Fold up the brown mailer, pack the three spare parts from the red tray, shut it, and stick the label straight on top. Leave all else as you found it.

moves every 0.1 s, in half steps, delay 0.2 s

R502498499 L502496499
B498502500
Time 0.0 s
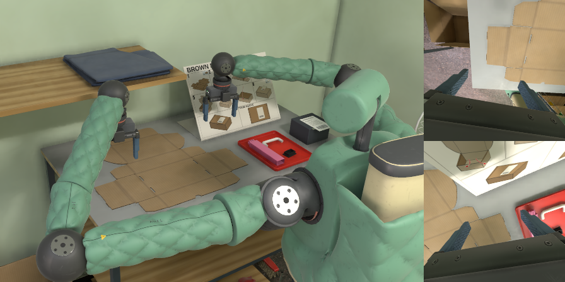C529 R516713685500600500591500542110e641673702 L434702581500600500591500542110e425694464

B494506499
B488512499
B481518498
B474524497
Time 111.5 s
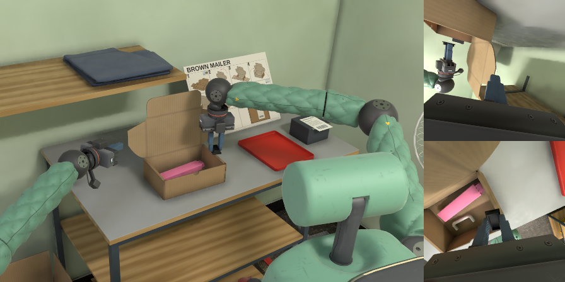C529 R509715625500600500594500534022e632660586 L434702605548517586413500549000e376704436

R490502491499490502500
hold
hold
R501532496500500500500
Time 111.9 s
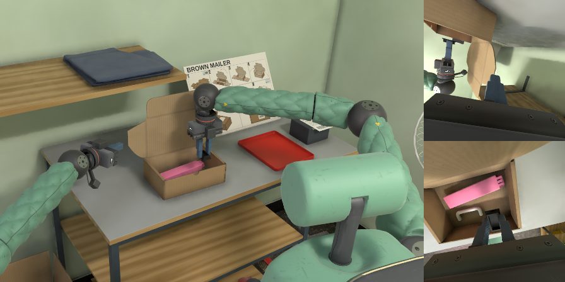C529 R501718621500600500586500551022e624661587 L434702605548517586413500549000e376704436

R501566496
R502586499
R504578501
R503566497e484534506
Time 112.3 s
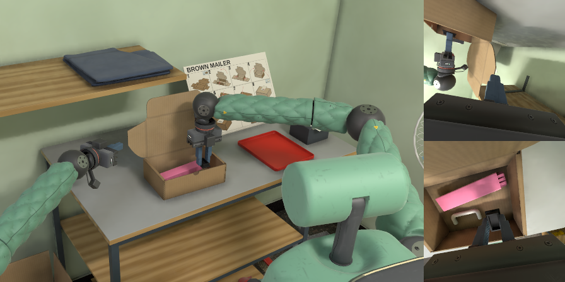C529 R501727620500600500586500551022e624665588 L434702605548517586413500549000e376704436

R503544497500500500518e484526504
R501520498
R502506499
hold
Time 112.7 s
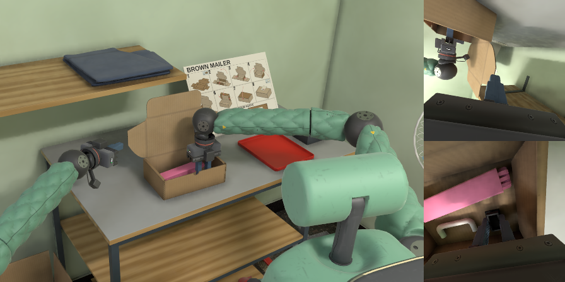C529 R501740620500600500586500551022e624671589 L434702605548517586413500549000e376704436

hold
hold
R502458501
R503420503502500501496
R508396508507500504500
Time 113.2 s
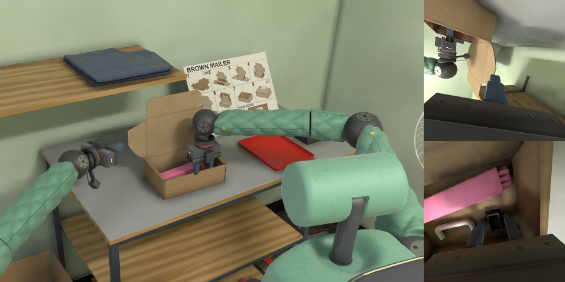C529 R501741620500600500586500551040e624672589 L434702605548517586413500549000e376704436

R519398516512500508492e517462492
R544426535520500512500e548470491
R563464549525500515500
R551512541520500512500
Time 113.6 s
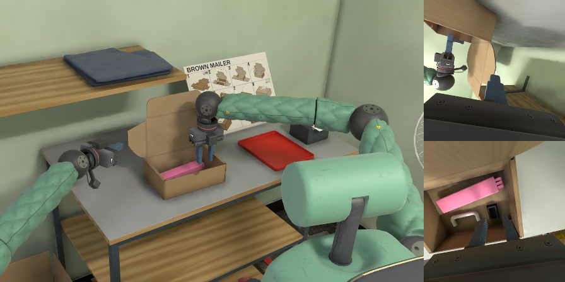C529 R502725622498600503586500551032e627663587 L434702605548517586413500549000e376704436

R524544527
R502560515502500501500
R497558510
R499534504
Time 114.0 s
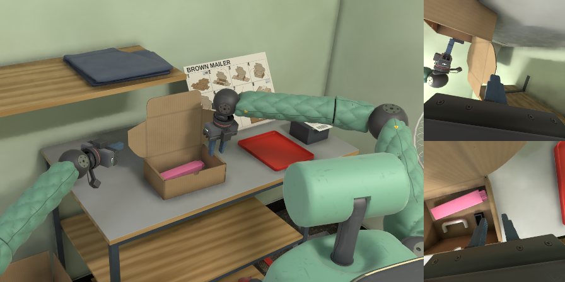C529 R512722631490598517586500551032e639663586 L434702605548517586413500549000e376704436

hold
hold
hold
R502498499500500500475 L503496536
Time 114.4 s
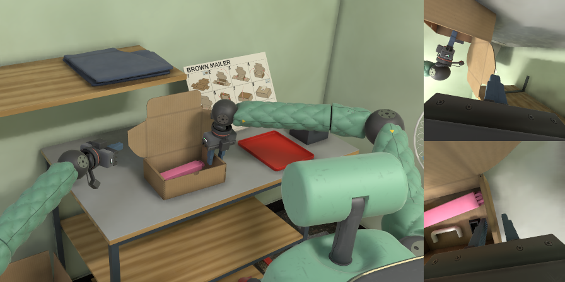C529 R511731633490598518586500551032e639668587 L434702605548517586413500549000e376704436

L506498568
L524498571
L541496549499498502511
L549492509501500502500
